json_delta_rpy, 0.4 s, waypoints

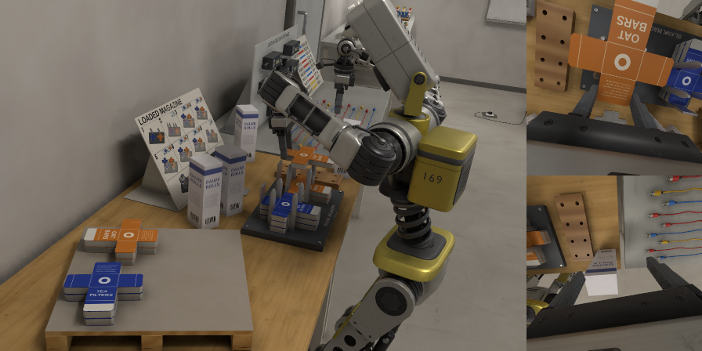R 410 -429 243, 0 0 -100, 40 -92 0, 110. L 422 -92 162, -20 -5 -98, -26 97 0, 56. Base. Camera -298 1323 771, 45 -80 -40, -85 -52 9

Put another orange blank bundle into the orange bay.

{"right": {"position": {"x": -0.1, "y": 0.0, "z": 0.1}, "grip": 0.99}, "left": {"position": {"x": -0.5, "y": -0.4, "z": -33.1}, "rotation": {"roll": -0.1, "pitch": 0.2, "yaw": 0.0}, "grip": 0.38}}
